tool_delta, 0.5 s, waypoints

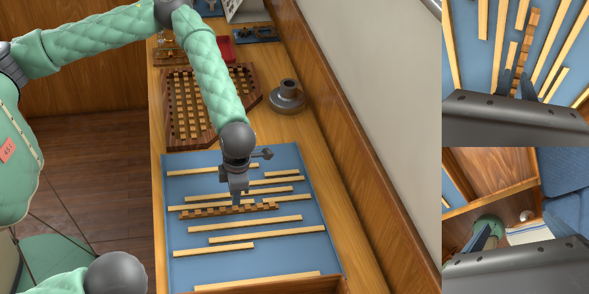R -146 797 329, 0 100 0, 2 0 -100, 110. L 40 966 797, 0 100 0, 13 0 -99, 23. Base. Camera 1871, 0 70 71, 100 0 0

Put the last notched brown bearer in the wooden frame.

R500499500 L500508508500500500500 B500500500
